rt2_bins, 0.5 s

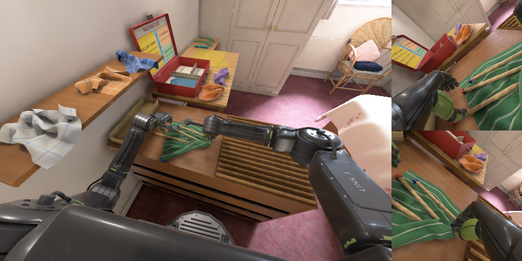R 520 50 752, -7 8 -99, 100 -4 -7, 0, tips 14 40 125, 21 49 125, 4 50 126, -13 51 121, -28 53 109. L 538 273 770, 18 5 -98, -98 9 -18, 59, tips 15 -10 125, 21 -84 125, 4 -84 125, -13 -85 121, -27 -87 109. Base. Head 12 50. Camera 98 17 1315, 63 13 -77, 21 -98 0

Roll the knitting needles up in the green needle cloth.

0 169 144 120 133 90 156 255 128 127 128 128 128 128 128 128 128 128 128 128 128 128 128 123 127 129 124 131 132 110 128 127 128 128 130 128 128 129 128 128 129 128 128 129 128 128 128 128 128 128
